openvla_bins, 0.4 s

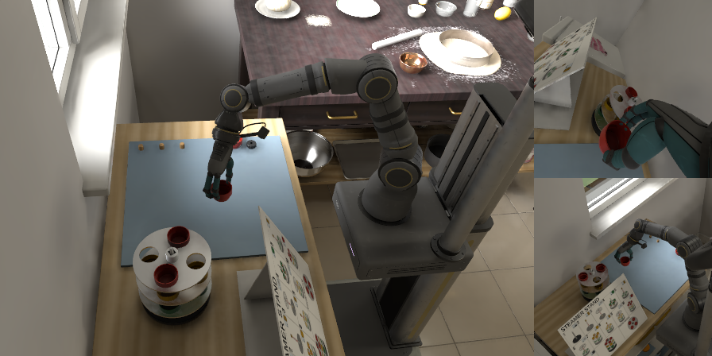R -108 23 1163, 1 72 70, -48 62 -63, 45, tips 13 11 104, 18 69 105, 3 69 105. Base. Camera 1095, 8 -69 -72

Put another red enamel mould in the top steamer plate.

107 178 79 128 128 128 94 128 128 128 128 128 128 128 128 128 128 128 128
